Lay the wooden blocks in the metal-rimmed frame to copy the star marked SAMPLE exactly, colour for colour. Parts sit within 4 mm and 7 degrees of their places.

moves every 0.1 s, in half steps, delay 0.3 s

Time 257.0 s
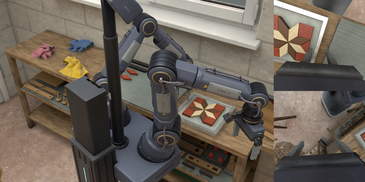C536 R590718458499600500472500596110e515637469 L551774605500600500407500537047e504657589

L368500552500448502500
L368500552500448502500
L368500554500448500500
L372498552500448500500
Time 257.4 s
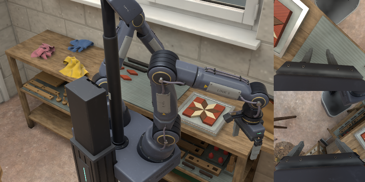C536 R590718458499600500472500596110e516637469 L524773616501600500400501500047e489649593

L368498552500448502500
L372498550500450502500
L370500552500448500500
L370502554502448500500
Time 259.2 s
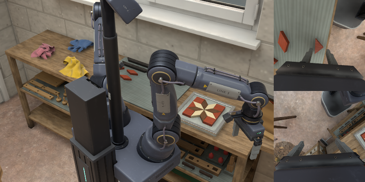C536 R590717458499600500472500596110e516637469 L453777645500600500445500416047e456649609

L502530498500502500500
L502528500
L500520498
hold
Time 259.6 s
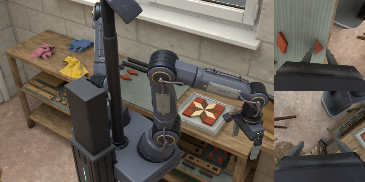C536 R590717458499600500472500596110e516637469 L453780644500600500445500416047e457651611

L500502498
hold
L500500500500500500483
hold
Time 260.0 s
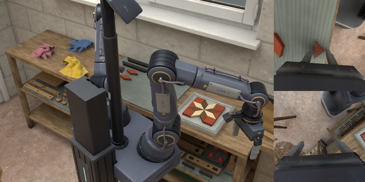C536 R590717458499600500472500596110e516637469 L453785644500600500445500417047e458654615

hold
hold
L498498498502500500493
hold
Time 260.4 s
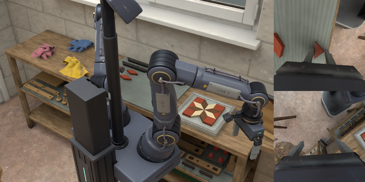C536 R590717458499600500472500596110e516637469 L454785644500600500445500417034e458654615

L500498500500500500500
hold
hold
hold
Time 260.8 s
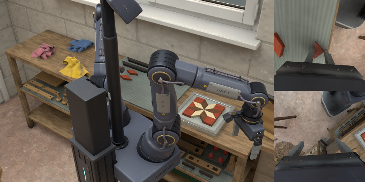C536 R590717458499600500472500596110e516637469 L453785644500600500445500417034e458654615

hold
hold
L500500498
hold
hold
L500498498
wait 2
L498496498
L500490498
L504476496500504500500
L515462489500512500500
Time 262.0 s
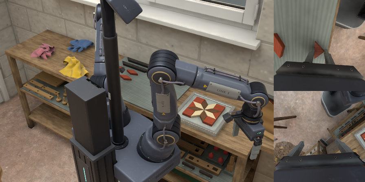C536 R590717458499600500472500596110e516637469 L454785644500600500445500417034e458654615

L539456474500530500500
L564458459500550500500
L589470444500570500500
L605484435500584500500
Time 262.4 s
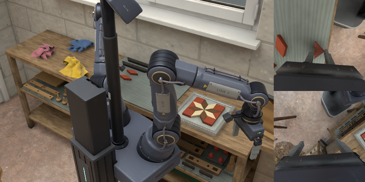C536 R590717458500600500472500596110e516637469 L455780643500600500442500419034e458650610

L617494427500592500500
L619496425500592500500
L619498425498592500500
L617500427498592500500
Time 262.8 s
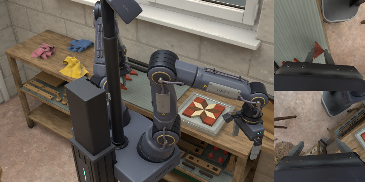C536 R590717458500600500472500596110e515637469 L472774633500600500411500454034e460645601

L615500427498592498500
L617500427498592498500
L615498427500590498500
L617498427500592498500
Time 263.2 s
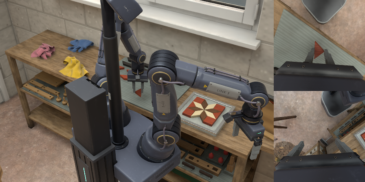C536 R590718458500600500472500596110e515637469 L497774618499600500402499519034e471644597

L617498427498592500500
L617500429498592500500
L615500429498590498500
L615500427500592498500
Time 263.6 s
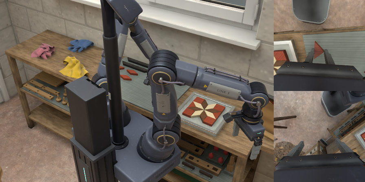C536 R590718458500600500472500596110e515637469 L522773602500600501435499576034e484647594

L615500427500592498500
L611502431500588498500
L597506440498576500500
L576510451498562500500
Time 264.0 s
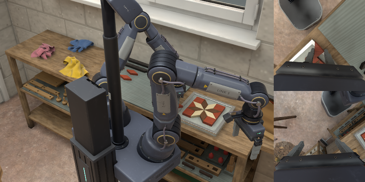C536 R590718458499600500472500596110e515637469 L547774587500600500497500600034e498654592

L549510468500540498500
L525510485500520498500
L506506494500508498500
L500504500
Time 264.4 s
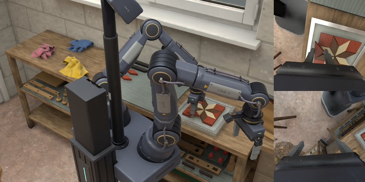C536 R590718458499600500472500596110e515637469 L568775575499600500550501586034e511665591

hold
hold
hold
hold
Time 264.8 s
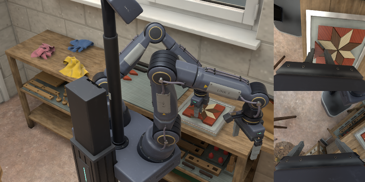C536 R590718458499600500472500596110e515637469 L571777572500600500559500581034e514667590

hold
L496498502
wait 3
L498504500
L500510500
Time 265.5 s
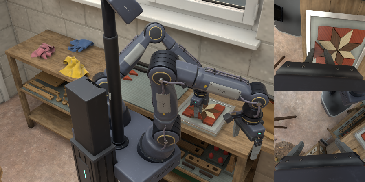C536 R590718458499600500472500596110e515637469 L571777573500600500558500581034e514667590

L500514500
L498514500
L498512502
L500508504
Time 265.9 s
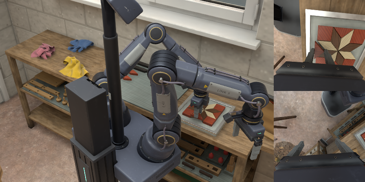C536 R590718458499600500472500596110e515637469 L571778573500600500558500581034e515668590

L502506504
L502504504
L500502504
L498500502500500500510
